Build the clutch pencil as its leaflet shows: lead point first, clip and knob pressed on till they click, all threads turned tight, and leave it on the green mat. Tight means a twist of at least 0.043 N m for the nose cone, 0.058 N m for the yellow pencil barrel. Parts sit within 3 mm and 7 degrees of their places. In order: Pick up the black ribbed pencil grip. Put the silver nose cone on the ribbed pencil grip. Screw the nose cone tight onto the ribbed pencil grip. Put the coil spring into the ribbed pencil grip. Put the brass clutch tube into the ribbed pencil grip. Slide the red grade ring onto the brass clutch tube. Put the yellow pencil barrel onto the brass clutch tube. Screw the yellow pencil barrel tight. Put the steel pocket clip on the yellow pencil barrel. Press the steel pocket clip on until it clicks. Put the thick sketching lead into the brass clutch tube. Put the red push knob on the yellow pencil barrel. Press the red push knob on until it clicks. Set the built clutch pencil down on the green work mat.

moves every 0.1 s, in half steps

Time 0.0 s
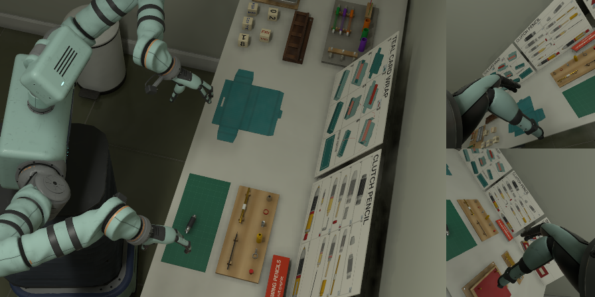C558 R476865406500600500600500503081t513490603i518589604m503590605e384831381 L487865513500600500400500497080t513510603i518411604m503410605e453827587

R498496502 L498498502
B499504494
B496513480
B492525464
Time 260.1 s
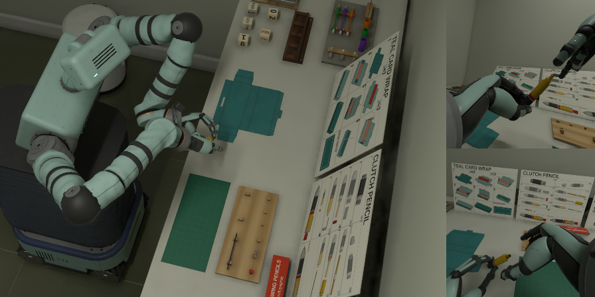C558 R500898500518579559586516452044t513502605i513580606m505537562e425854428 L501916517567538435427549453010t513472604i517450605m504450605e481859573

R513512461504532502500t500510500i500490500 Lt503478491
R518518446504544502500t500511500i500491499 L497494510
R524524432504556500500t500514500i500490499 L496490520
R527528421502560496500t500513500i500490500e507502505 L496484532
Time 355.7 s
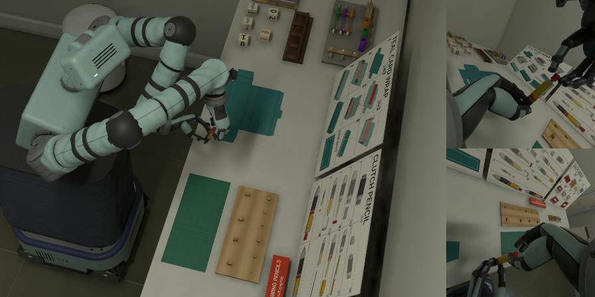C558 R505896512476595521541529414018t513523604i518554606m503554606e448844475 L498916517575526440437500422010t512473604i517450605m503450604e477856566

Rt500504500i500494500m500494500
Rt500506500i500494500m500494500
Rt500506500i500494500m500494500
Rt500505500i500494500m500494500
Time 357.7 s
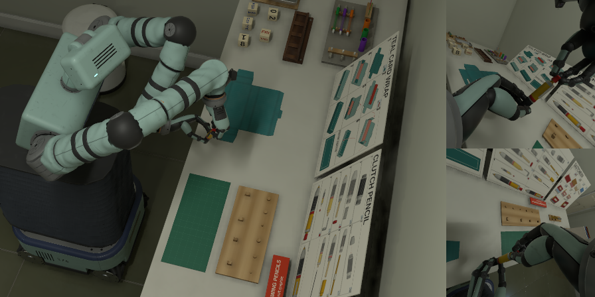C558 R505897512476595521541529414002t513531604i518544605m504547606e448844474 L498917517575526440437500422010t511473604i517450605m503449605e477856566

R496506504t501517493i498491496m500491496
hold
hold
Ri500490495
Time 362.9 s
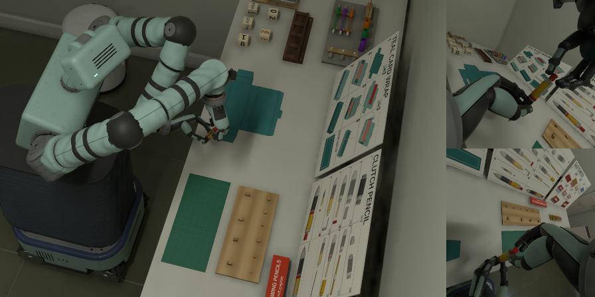C558 R504897512476595521541529414018t512524604i518556605m503555605e448844474 L498916517575526440437500422010t515473604i519451606m503451604e477856566

R500486498
R500482496
R500482496 Lt501477491i497517493
R500486498
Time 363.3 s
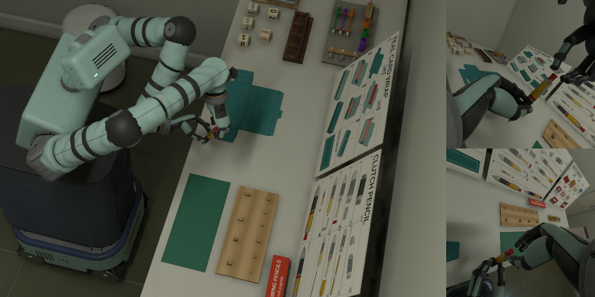C558 R505894512476595521541529414018t513524604i518555605m503555605e447843475 L498916517575526440437500422009t515473604i516450606m503451604e477856566

R500492500
Lt501477491i502516494
hold
hold
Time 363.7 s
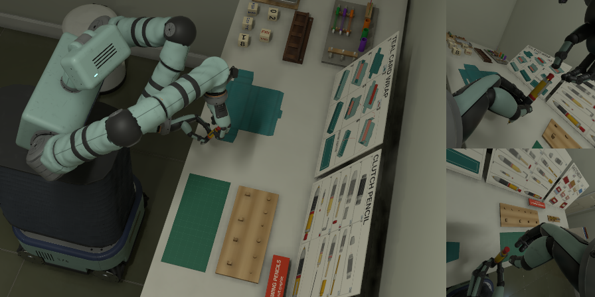C558 R505894512476595521541529414018t513524604i518555605m503555605e447843475 L498916517575526440437500422009t515472604i516450606m503451604e477856566

hold
Lt500478491i500517493
hold
hold
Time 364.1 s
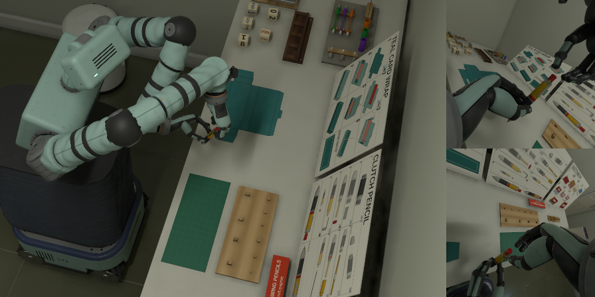C558 R505894512476595521541529414018t513524604i518555605m503555605e447843475 L498916517575526440437500422010t513472604i517450606m503450605e477856566

hold
hold
hold
Lt500479492i500516493m501506497
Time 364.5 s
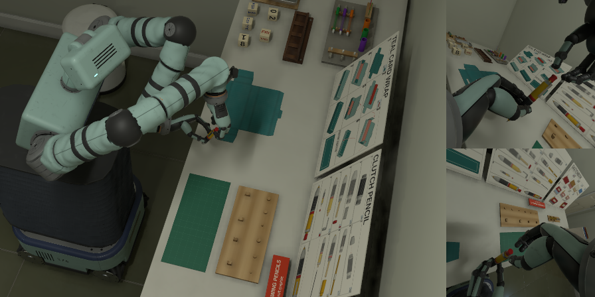C558 R505894512476595521541529414018t513524604i518555605m503555605e447843475 L498916517575526440437500422010t513472604i517450606m503450605e477856566

Lt500482493i500514494m501505498
Lt500484494i500513495
Lt502484495i500511496m500505498
Lt503485495i500510496
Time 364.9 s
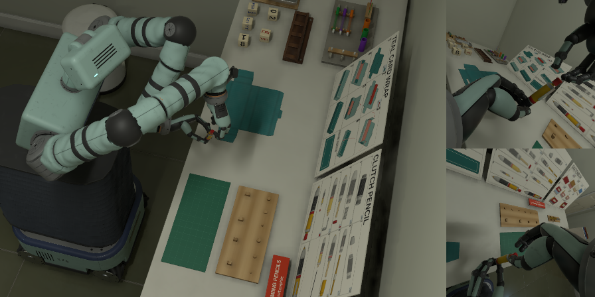C558 R505894512476595521541529414018t513524604i518555605m503555605e447843475 L498916517575526440437500422010t510473604i518451605m504449605e477856566

Li499509496m500504498
Lt503486496i499509497
hold
Li500509497
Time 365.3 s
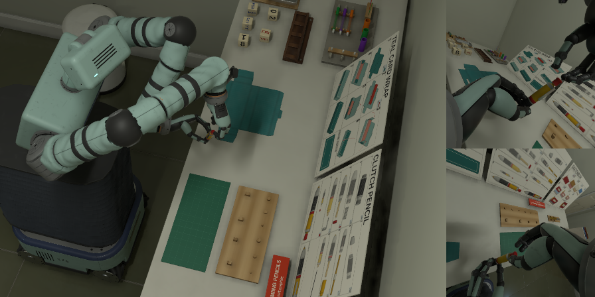C558 R505894512476595521541529414018t513524604i518555605m503555605e447843475 L498916517575526440437500422011t511474604i518451605m504449605e477856566

hold
Lt503487496
R496496500502502498500
R495498495506502497500
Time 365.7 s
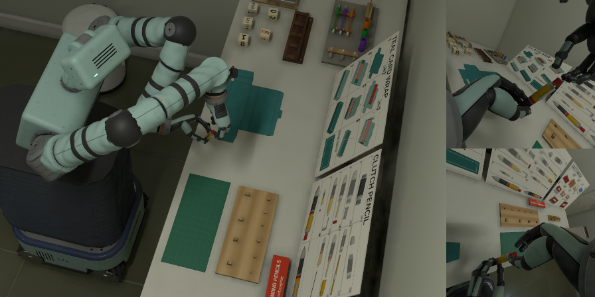C558 R505894512477595522541530414018t513524604i518555605m503555605e447843475 L498916517575526440437500422011t511474605i518451605m504449605e477856566

R493502491510502497500
R491508489511504495500
R491510495509502495500
R492512501 Lt504487496
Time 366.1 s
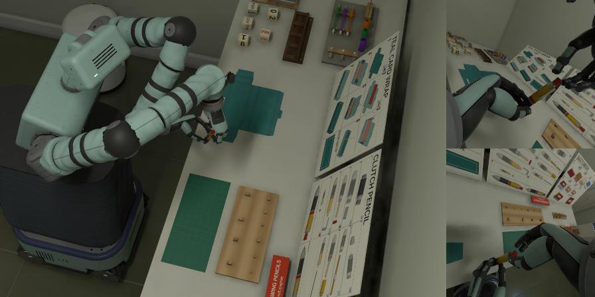C558 R504896510480594529541535415018t513524604i518555605m503555605e446844468 L498916517575526440437500422011t511474605i518451605m504449605e477856566

R493512505
R495510505
R496506504
hold
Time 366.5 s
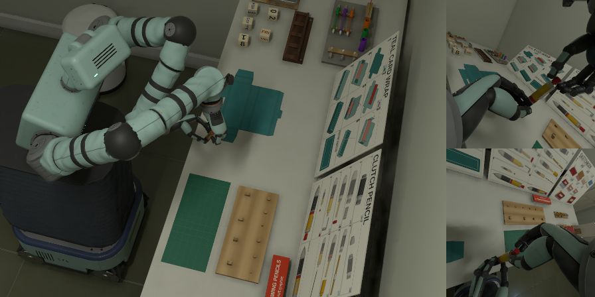C558 R503899511480594529541535415018t513524604i518555605m503555605e447845467 L498916517575526440437500422011t512474605i518451605m504449605e477856566

hold
Rt500501500i500499500m500499500
Rt500504500i500496500m500495500
Ri500496500
Rt500504500i500495500m500495500
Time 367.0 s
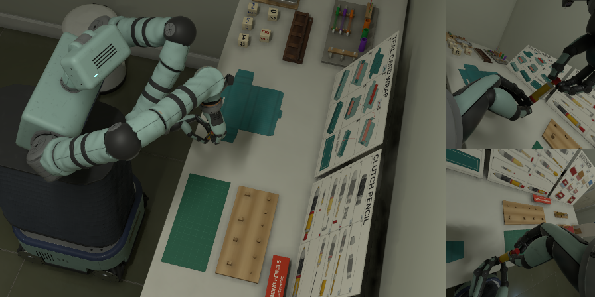C558 R503899511480594529541535415011t513527604i518552605m503551605e447845467 L498916517575526440437500422011t512474605i518451605m504450605e477856566

Rt500504500i500495500m500495500
Rt500504500i500495500m500495500
Rt500501500m500495500
Rt500499500i500500499m500495500
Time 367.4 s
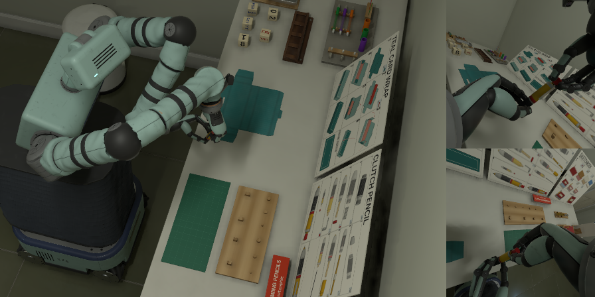C558 R503899511480594529541535415006t512529605i518549606m503545605e447845467 L498916517575526440437500422011t512474605i518451605m504450605e477856566

Rt500503499i500497499m500500499
Rt501506498i500496499m500500499
hold
Rt501505499
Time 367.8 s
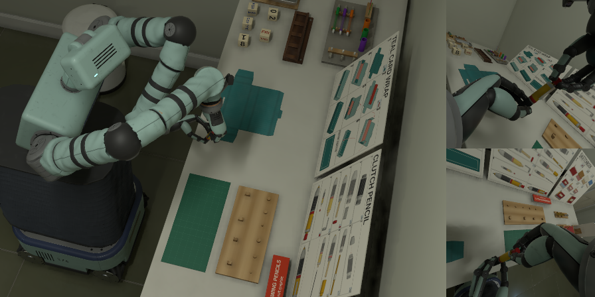C558 R503899511480594529541535415004t512530604i518549606m503545604e447845467 L498916517575526440437500422011t512474605i518451605m504450605e477856566

hold
hold
hold
R498494500
hold
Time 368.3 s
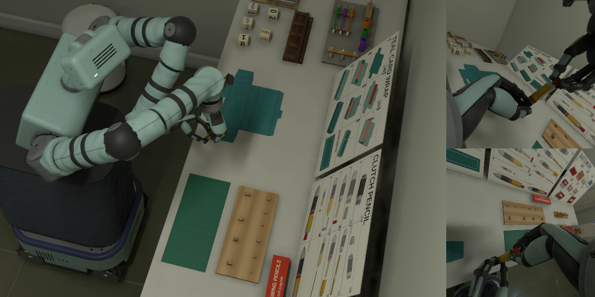C558 R503898511480594529541535415004t512530604i518549606m503545604e447845467 L498916517575526440437500422011t512474605i518451605m504450605e477856566

R498494500
hold
hold
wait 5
Rt501502499i500498499 Lt504486496m500503499
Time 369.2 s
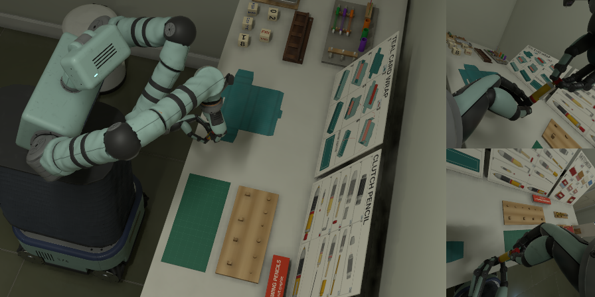C558 R503898511480594529541535415004t512530604i518549606m503545604e447845467 L498916517575526440437500422011t513474605i518451605m504450605e477856566

Rt500501500i500499500
Rt500499500i500501500m500501500
Rt500498500i500502500m500502500
Rt500498500i500503500m500503500
